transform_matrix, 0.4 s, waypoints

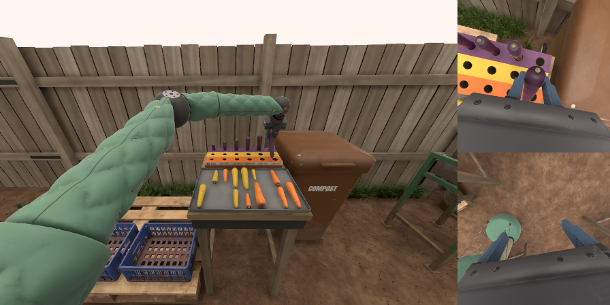R 426 -606 294, 0 0 -100, 0 -100 0, 110. L 1022 -51 170, 42 9 -90, 21 -98 0, 34. Base. Head 12 27. Camera 149 14 500, 87 19 -46, 21 -98 -1
right matrix: 1.000 0.000 -0.002 0.426 0.000 -1.000 0.002 -0.606 -0.002 -0.002 -1.000 0.294; gripper: 0.110
left matrix: 0.884 0.208 0.418 1.022 0.187 -0.978 0.091 -0.051 0.428 -0.002 -0.904 0.170; gripper: 0.034
base: 0.000 0.000 0.000
head: 0.213 0.473

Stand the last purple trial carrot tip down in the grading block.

left matrix: 0.610 0.202 0.767 1.076 0.128 -0.979 0.157 -0.060 0.782 0.002 -0.623 0.197; gripper: 0.029
